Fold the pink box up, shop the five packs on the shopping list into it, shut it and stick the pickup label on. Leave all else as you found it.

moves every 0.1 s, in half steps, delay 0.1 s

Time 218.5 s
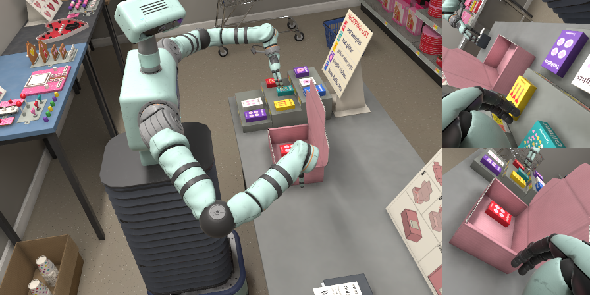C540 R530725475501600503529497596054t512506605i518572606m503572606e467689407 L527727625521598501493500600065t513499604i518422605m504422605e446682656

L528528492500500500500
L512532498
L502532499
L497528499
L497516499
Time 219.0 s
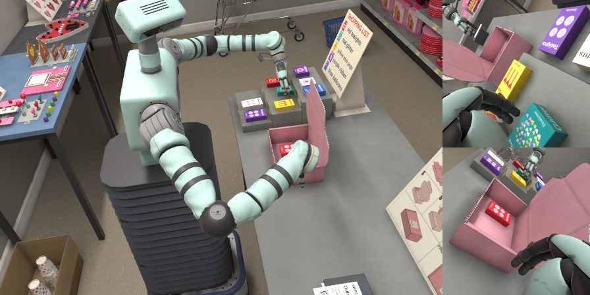C540 R530725475501600503529497596054t512506605i518572606m503572606e467689407 L532736624520598501494501600065t513499604i518422605m504422605e453688651

hold
hold
hold
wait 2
L497494499
hold
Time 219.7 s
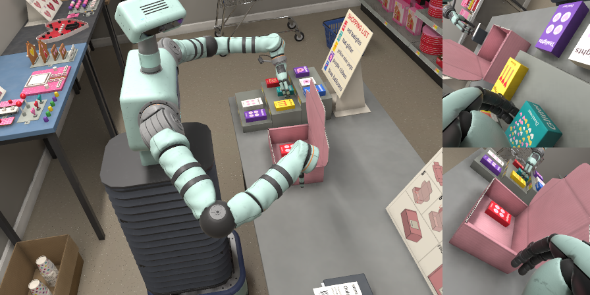C540 R530725475501600503529497596054t512506605i518572606m503572606e467689407 L532738624520598501494500600065t513499604i518422605m504422605e453689650

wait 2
Lt500495500i499505500m500505500
hold
Lt500495500i500505500m500505500
Lt500495500i500505500m500505500
Lt500495500i500505500m500505500
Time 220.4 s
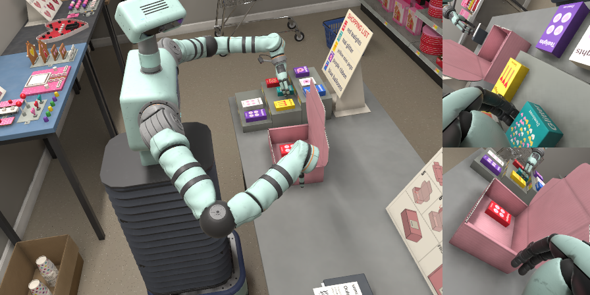C540 R530725475501600503529497596054t512506605i518572606m503572606e467689407 L532737624520598501494500600056t513495605i518427605m504426605e453689650

Lt500496500i500505500m500505500
Lt500496500i500505500m500505500
Lt500496500i500505500m500505500
Lt500496500i500505500m500505500
Lt500501500i500500499m500502500
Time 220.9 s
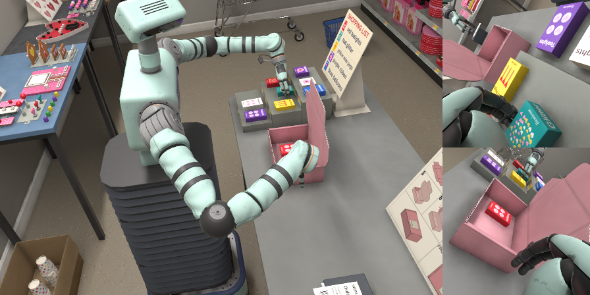C540 R530725475501600503529497596054t512506605i518572606m503572606e467689407 L532737624520598501494500600044t513490605i518434605m504434605e453689650

Lt500494499i500503499
Lt500487498i500507499m500503499
Lt501482497i500510499m500505498
Lt501484498
L498486501t501483497i499512498m500507498
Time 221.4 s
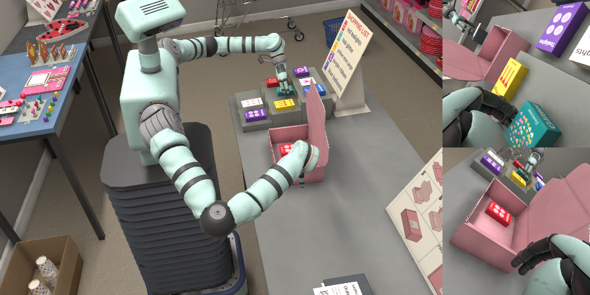C540 R530725475501600503529497596054t512506605i518572606m503572606e467689407 L532737624520598501494500600041t513488604i518435605m504435605e453689650

L498466501
L494448492
L487438480
L479448459
L468470431
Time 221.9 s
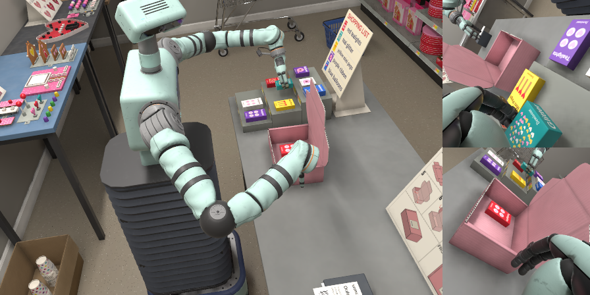C540 R530725475501600503529497596054t512506605i518572606m503572606e467689407 L531728622521598501494500600040t513488604i517436605m504435605e452684653

L465486412
L471494402498502501500
L484500400
L494504399
L500504398
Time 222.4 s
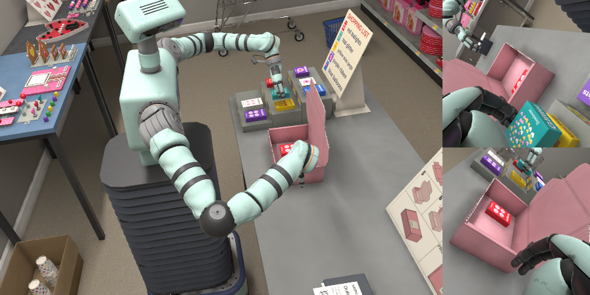C540 R530725475501600503529497596054t512506605i518572606m503572606e467689407 L525724596520598501494500600040t513488604i517436605m504435605e452684652

L503502399
L503502399
L505504398
L505504398
L504504401
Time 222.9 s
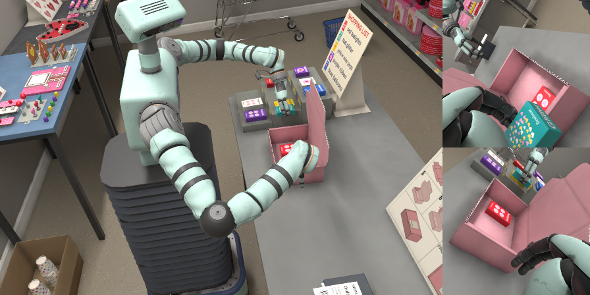C540 R530725475501600503529497596054t512506605i518572606m503572606e467689407 L527726567520598501495500600040t513488604i517436605m504435605e465690642

L504504401
L504502401
L504502401499500498500
L504504401
L505508402
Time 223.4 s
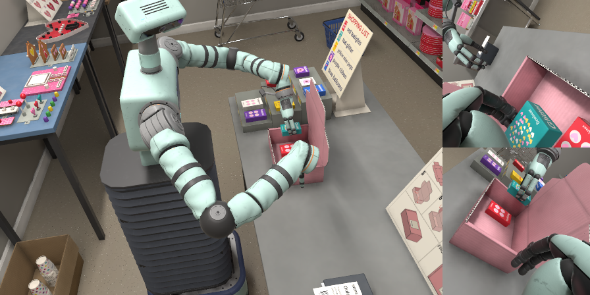C540 R530725475501600503529497596054t512506605i518572606m503572606e467689407 L529728540520598501495500600040t513488604i517436605m504435605e479693624

L504512405
L505524418
L502546444
L501564472
L500570491
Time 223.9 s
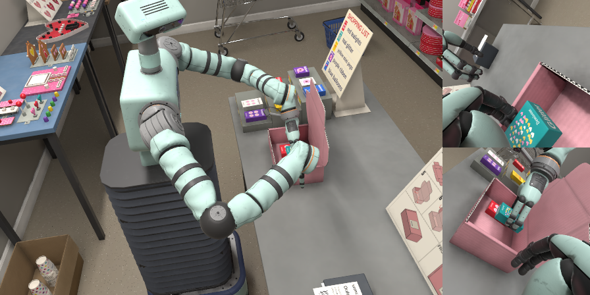C540 R530725475501600503529497596054t512506605i518572606m503572606e467689407 L530737518520598501495500600040t513488604i517436605m504435605e485697604

L500564500
L500554504
L497542504
L497530504
L496518502
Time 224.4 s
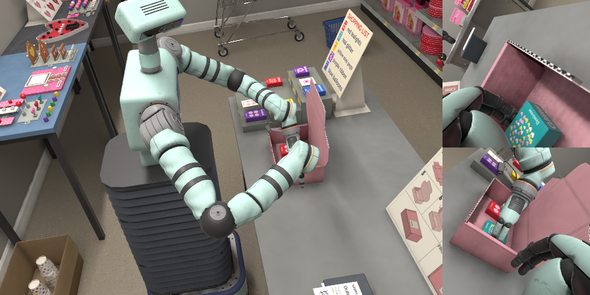C540 R530725475501600503529497596054t512506605i518572606m503572606e467689407 L531753518520598501495500600040t513488604i517436605m504435605e481705600

hold
hold
L499498503
hold
hold
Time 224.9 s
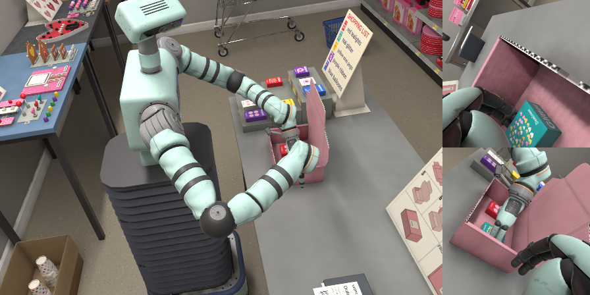C540 R530725475501600503529497596054t512506605i518572606m503572606e467689407 L531755518520598501495501600040t513488604i517436605m504435605e480706600

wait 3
L499498503
hold
hold
Lt500487498i500508499m500505499
Lt500496500i500503500m500502500
Lt500501500i500499500m500499500
Lt500501500i500499500m500499500
Lt500501500i500498500m500498500
Lt500502500i500498500m500498500
Lt500506500i500494500m500494500
Lt500510500i500489500m500489500
Lt500511500i500488500m500488500
Lt500507500
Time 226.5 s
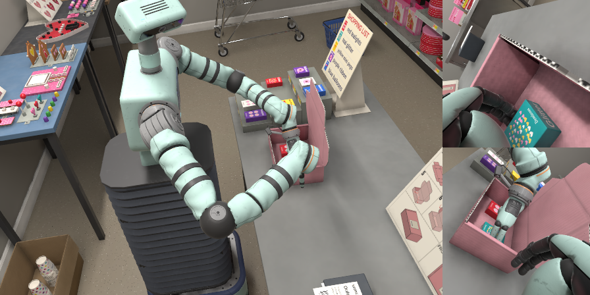C540 R530725475501600503529497596054t512506605i518572606m503572606e467689407 L531755518520598501495500600055t513495604i517428605m504428605e480706600

hold
hold
L498492501
L496476502
L497456504
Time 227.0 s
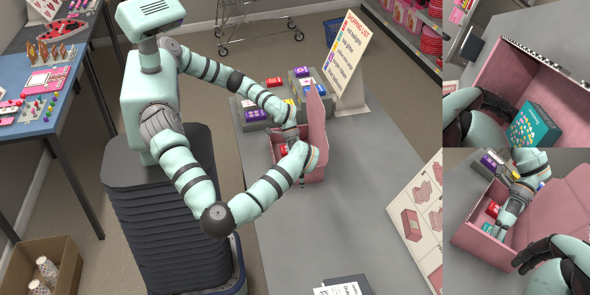C540 R530725475501600503529497596054t512506605i518572606m503572606e467689407 L531754518520598501495500600070t513502604i517420605m504420605e481706600

L498434501
L499418503
L497410515
L496412531
L493436560
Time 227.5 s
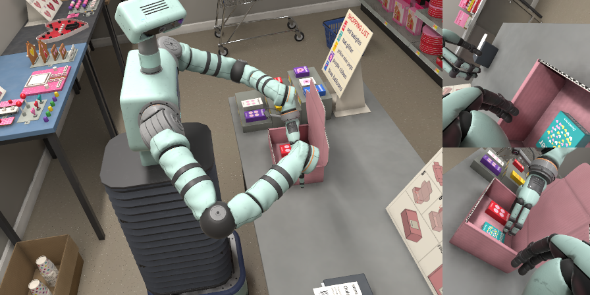C540 R530725475501600503529496596054t512506605i518572606m503572606e467689407 L531737519521598501495500600070t513502604i517420605m504420605e485697604

L491464586500498500500
L490482598
L492490601e464498573
L492492601501498502500e460498571
L490492600
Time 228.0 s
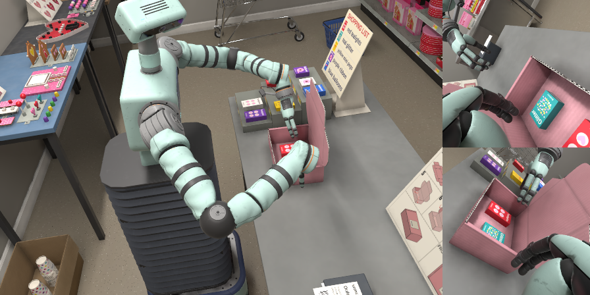C540 R530725475501600503529497596054t512506605i518572606m503572606e467689407 L529727541521598501494501600070t513502604i517420605m504420605e479692623

L490492600501498502500
L491492602
L491492602
L491492602501498502500
L492494601
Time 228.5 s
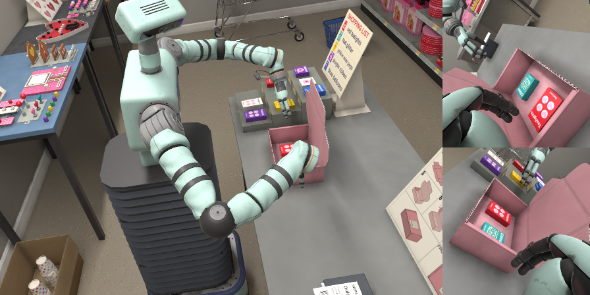C540 R530725475501600503529496596054t512506605i518572606m503572606e467689407 L526725570521598501492501600070t513502604i517420605m504420605e466689641

L491494599500498500500
L492492592500498500500
L495492580
L508500554501496502500
L520506530501494502500
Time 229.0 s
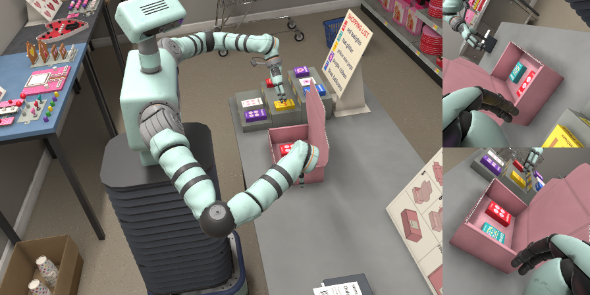C540 R530725475501600503529497596054t512506605i518572606m503572606e467689407 L525723595521598501490501599070t513502604i517420605m504420605e453684652

L517504511
L505498502
hold
hold
hold
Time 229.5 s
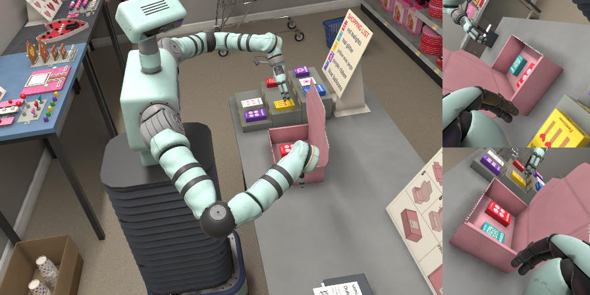C540 R530725475501600503529497596054t512506605i518572606m503572606e467689407 L528724597520598502488500599070t513502604i517420605m504420605e454684652

hold
L499498498
hold
hold
hold
L497516499
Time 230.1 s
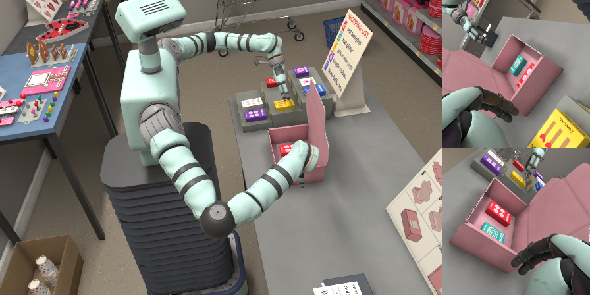C540 R530725475501600503529497596054t512506605i518572606m503572606e467689407 L528724597520598502488500599070t513502604i517420605m504420605e454684652

L499534498501500497500
L500540500
L498538501
L497534499
L497530499
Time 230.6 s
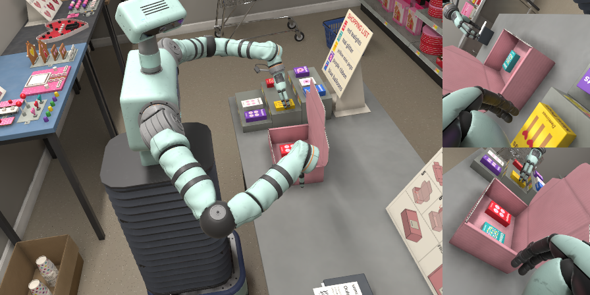C540 R530725475501600503529497596054t512506605i518572606m503572606e467689407 L528734597521598502488500599070t513502604i517420605m504420605e453689650

L497516499
L498502501
L498498501
hold
Lt500497500i500503500m500503500
Lt500494500i500505500m500505500
Li500505500m500505500
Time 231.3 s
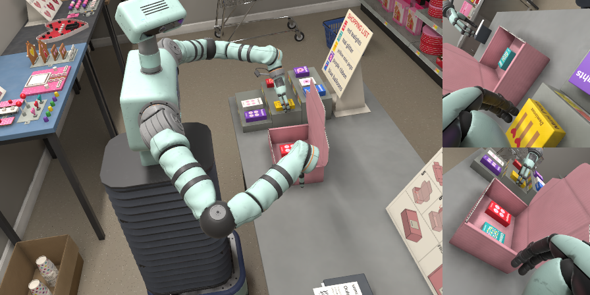C540 R530725475501600503529497596054t512506605i518572606m503572606e467689407 L528738597521598502488500599069t513501604i517420605m504420605e453691649

Lt500495500i500505500m500505500
Lt500495500i500505500m500505500
Lt500495500i500505500m500505500
Lt500495500i500505500m500505500
Lt500495500i500505500m500505500
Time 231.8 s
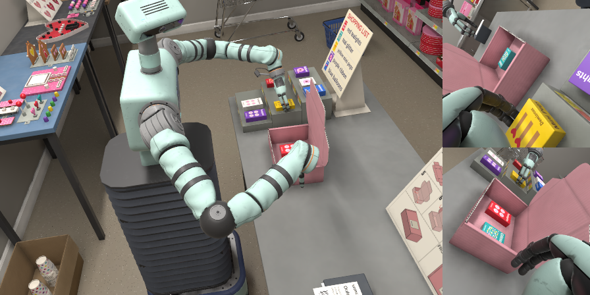C540 R530725475501600503529497596054t512506605i518572606m503572606e467689407 L528738597521598502488500599053t513493604i517429605m504428605e453691649

Lt500495500i500505500m500505500
Lt500499500i501500500m499500500
Lt500493500i500503500m500501500
Lt500486499i500507499m500503499
L498494501t501482498i500511499m500505499
L497474499t501484498m500506499
L497454499t501483498i500512499m500507499
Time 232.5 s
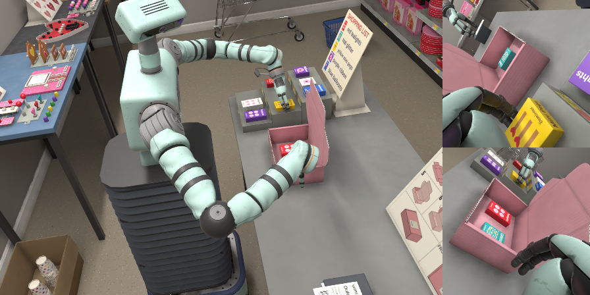C540 R530725475501600503529497596054t512506605i518572606m503572606e467689407 L528737597521598502488500599045t513489605i518432605m504431605e453691649

L495442498500502500500
L490440494500504500500
L484460465498506501500t501483497
L481486433498508501500
L490500413500506500500
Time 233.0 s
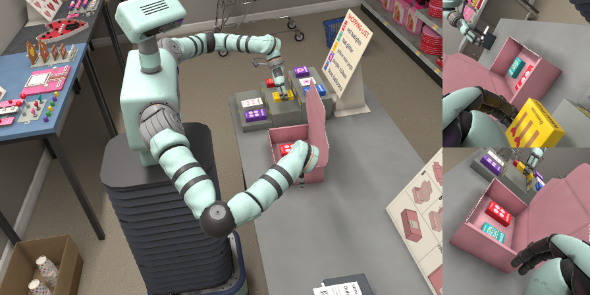C540 R530725475501600503529497596054t512506605i518572606m503572606e467689407 L526725594521598502490500600045t513490605i518433606m504432605e454685651

L501508402500504500500
L505510398
L507508397
L505508398499502498500
L503510399
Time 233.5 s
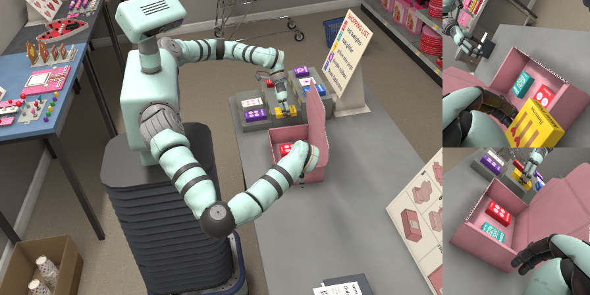C540 R530725475501600503529497596054t512506605i518572606m503572606e467689407 L527727567520598501494500600045t513490604i518433606m504432605e467690640

L505518407
L506530418e531534434
L504548448
L500564479
L499560498
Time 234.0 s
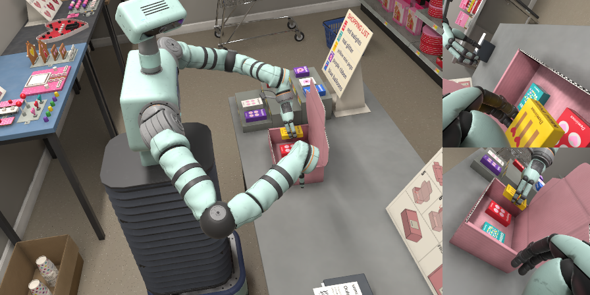C540 R530725475501600503529497596054t512506605i518572606m503572606e467689407 L529734545521598501495500600045t513490604i518433606m503432605e476697624

L497548504
L498536501
L498528501
L498514501
hold
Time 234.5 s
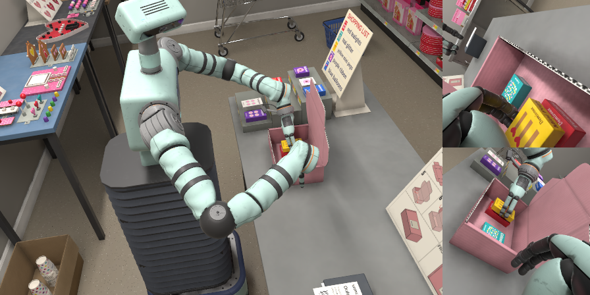C540 R530725475501600503529497596054t512506605i518572606m503572606e467689407 L529749544521598501495500600045t513490604i518433606m503432605e473704621

hold
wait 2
L497496504
Lt502483497i499511498
hold
hold
